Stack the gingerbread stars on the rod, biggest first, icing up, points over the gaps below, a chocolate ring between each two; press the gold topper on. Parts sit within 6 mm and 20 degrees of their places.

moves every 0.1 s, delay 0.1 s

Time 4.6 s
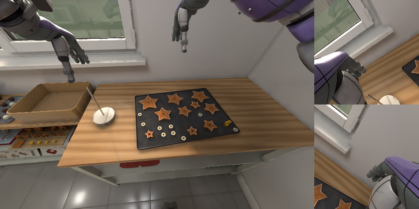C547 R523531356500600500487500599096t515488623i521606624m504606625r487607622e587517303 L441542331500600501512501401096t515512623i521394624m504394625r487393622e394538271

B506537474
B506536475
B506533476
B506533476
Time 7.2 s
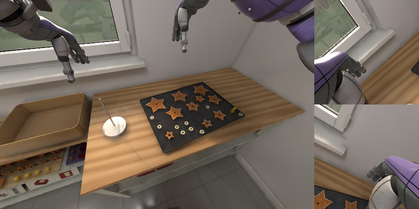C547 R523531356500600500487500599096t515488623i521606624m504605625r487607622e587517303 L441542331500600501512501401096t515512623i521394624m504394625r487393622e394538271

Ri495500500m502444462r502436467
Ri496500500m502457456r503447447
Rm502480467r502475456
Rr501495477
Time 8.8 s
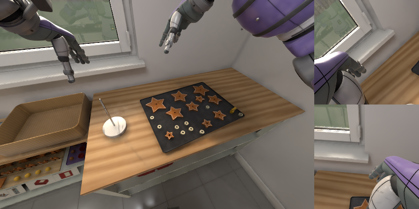C547 R507533352448583479488517598072t515488623i515605624m506544574r490540566e591524302 L441542331500600501512501401096t515512623i521394624m504394625r487393622e394538271

R461490482469510534500e501510500
R462487483463511534500e499510501
R466483487458512533500e499510501
R471481492452513533500e499510501
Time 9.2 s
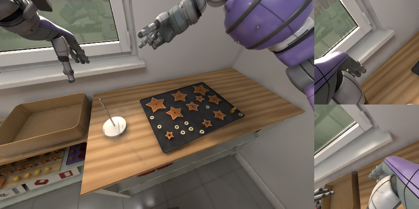C547 R489526345412530463484556581072t515488623i515605624m506544574r490540566e592529302 L441542331500600501512501401096t515512623i521394624m504394625r487393622e394538271

R476479498446514533500e498511501
R482481506442514531500e498511501
R488485515437514531500e498512501
R495493524433514529500e498513501
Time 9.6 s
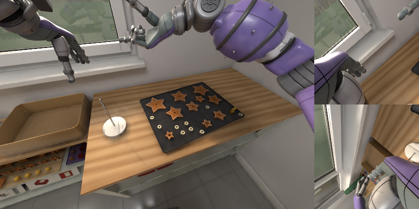C547 R479514346409460489459588522072t515488623i515605624m506544574r490540566e591533303 L441542331500600501512501401096t515512623i521394624m504394625r487393622e394538271

R500500531430514529500e498512500
R504513536429513528500e498512500
R507524536430512527500e498511500
R508537535429513527500
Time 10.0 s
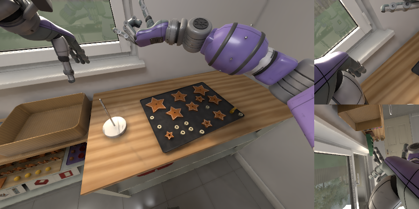C547 R481516364436452561423546455072t515488623i515605624m506544574r490540566e590538303 L441542331500600501512501401096t515512623i521394624m504394625r487393622e394538271

R510546531430514527500
R511555525431514526500
R511561518434515526500
R511563510438517524500e498512499
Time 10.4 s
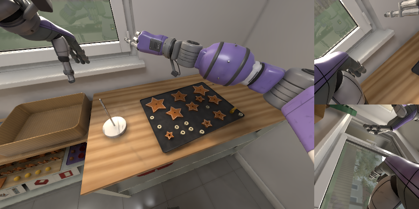C547 R486540377461519590412462470072t515488623i515605624m506544574r490540566e589543303 L441542331500600501512501401096t515512623i521394624m504394625r487393622e394539271

R512564503442519522500e499509499
R517564499444522521500
R525563496447525519500
R532560493451528517500
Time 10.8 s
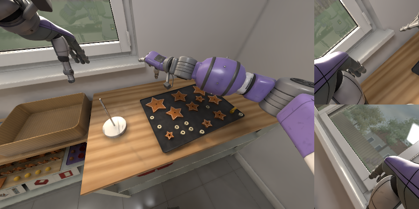C547 R493571377468576557433439543072t515488623i515605624m506544574r490540566e589548302 L441542331500600501512501401096t515512623i521394624m504394625r487393622e394538271

R533552490458527514500
R530546487464524511500
R524538485470520508500e506515490
R519531484476516506500e505514491
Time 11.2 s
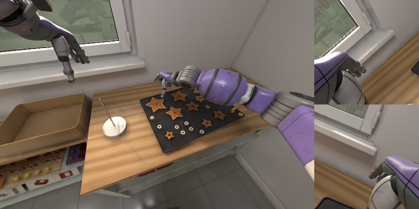C547 R506594371464592516470472591072t515488623i515605624m506544574r490540566e592556297 L441542331500600501512501401096t515512623i521394624m504394625r487393622e394538271

R516526485480513504500e504510493
R512518488485510502500e503506495
R507510493491506501500
R503505496496503501500
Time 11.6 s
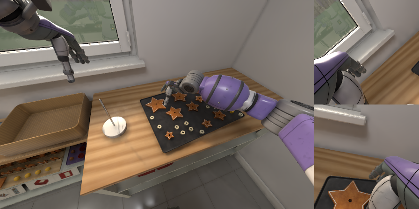C547 R513604364460592498489498599072t515488623i515605624m506544574r490540566e594560294 L441542331500600501512501401096t515512623i521394624m504394625r487393622e394538271

hold
hold
hold
R493512507499500499500t500505501i500492501
R487524513
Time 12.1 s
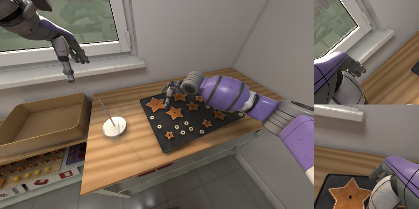C547 R513605363459591497491500600072t515488623i515605624m506544574r490540566e595561293 L441542331500600501512501401096t515512623i521394624m504394625r487393622e394538271

R486528514i500494501
R488525512t500503501i500497501
R492519508t500504500i500500501
R496512504501500500500t500503500
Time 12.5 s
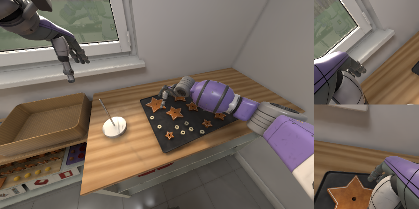C547 R508616369460591495490501600063t515493624i515598625m506544574r490540566e586566296 L441542331500600501512501401096t515512623i521394624m504394625r487393622e394538271

R498510502
R498511500
R499510500
R500509500
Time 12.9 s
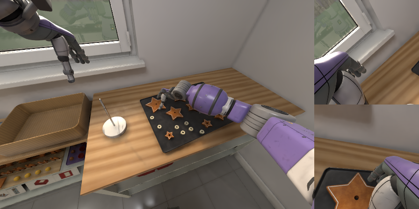C547 R506621370460592496490500600060t515496624i515598626m506544574r490540566e583568296 L441542331500600501512501401096t515512623i521394624m504394625r487393622e394538271

R500506500
hold
hold
hold
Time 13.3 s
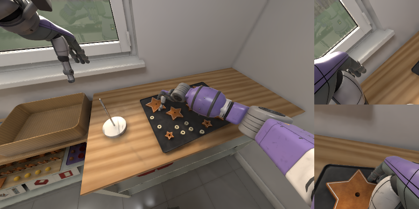C547 R506623370460592496490500600060t515496624i515598626m506544574r490540566e583569296 L441542331500600501512501401096t515512623i521394624m504394625r487393622e394538271

R500501500
R500502500
R500502500
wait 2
R500503500i499500499
R500504500
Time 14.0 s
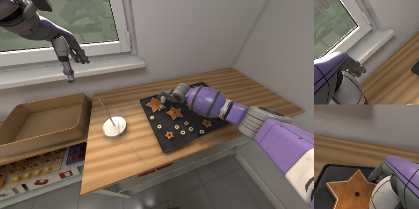C547 R506624370460592496490500600060t516496624i516598626m506544574r490540566e582570296 L441542331500600501512501401096t515512623i521394624m504394625r487393622e394538271

Ri499500499
Rt498502501
hold
hold
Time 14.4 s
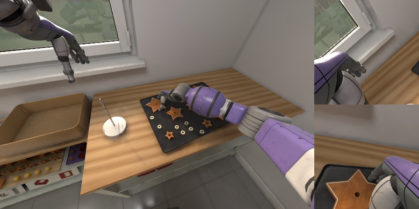C547 R506624370460591496490500600060t516495624i515598625m506544574r490540566e582570296 L441542331500600501512501401096t515512623i521394624m504394625r487393622e394538271

Rt499503500i500495500
R500503499t499504500i500493501
R500502499i500492500
Rt499505500i500492497
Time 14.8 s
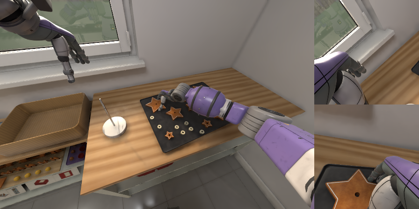C547 R506624370460591496490500600058t516496624i515595625m506544574r490540566e582570296 L441542331500600501512501401096t515512623i521394624m504394625r487393622e394538271

Rt499505500
Rt499505500i499493493
Rt499506500i499495492
Rt499505500i500498498
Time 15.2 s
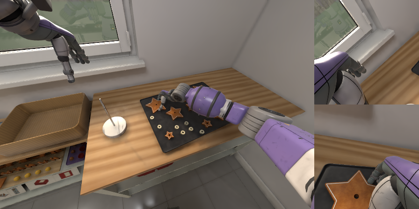C547 R506624370460591496490501600053t516497624i515587620m506544574r490540566e582570296 L441542331500600501512501401096t515512623i521394624m504394625r487393622e394538271

R499500500t499509501i501497503m500500499r500500499 L497500500
R499490500t499515501i501493505m500500497r500500497 L484500496500499500500e488493484
R498478500500499500500t500516501i501487502 L469500491499497500500e477486468
R491467498500493500500t501514501m500500497r500500497 L457500486500496500500e475487459
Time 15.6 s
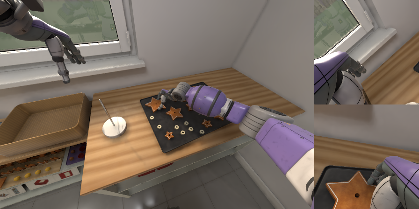C547 R506621370460592496490500600046t515504624i515586621m506544572r490540564e583569296 L436542329500600500514500401096t515512623i521394624m504394625r487393622e392537268

R484460496500488500500t500514500i501486494m500500497r500500497 L451500485500496500500e477494456
R479459495500484500500m500500497 L449500485500496500500
R477461494500482500500t500514500m500500497r500500497 L449500485500496500500
R476463494500482500500i501487497m501500497r500501497 L449500485500496500500
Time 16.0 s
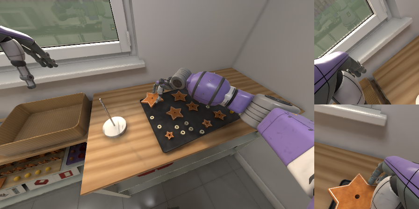C547 R499604368462592488471500596046t515503625i515585618m506544569r490540561e582562300 L415542323500600500520500402096t515512623i521394624m504394625r487393622e382534250

R475462494500481500500e485480514 L448500485500495500500
R475462493499481500500m500500497r500501497e481480514 L448500485500495500500
R475463494499481500500e478482513 L450500485500496500500
R475464494500482501500m500500497r500501498e475482512 L457500488500497500500
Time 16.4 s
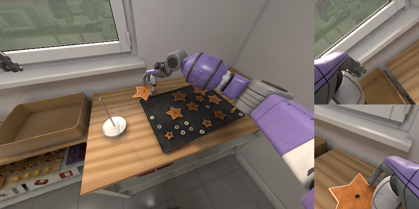C547 R488588364467592478446501584047t515503624i514585618m506544565r490541558e576553306 L392542316500600500526500403096t515512623i521394624m504394625r487393622e378532233

R475463493500481501500 L466500490500497500500
R475464493500481500500 L482500494
R474470491500482500500i502487499m500501499r500501499 L494501498
R472474489500482500500
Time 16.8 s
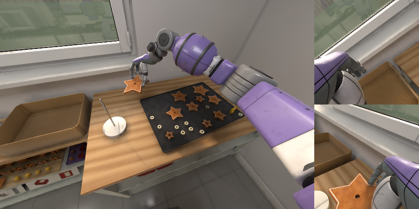C547 R477572361474591469424501565047t515503624i514585618m507544563r490542556e564546311 L380542313501600500529500404096t515512623i521394624m504394625r487393622e377529224

R471483486500482500500
R472491484500484500500
R475497485500487500500
R485500491500492500500
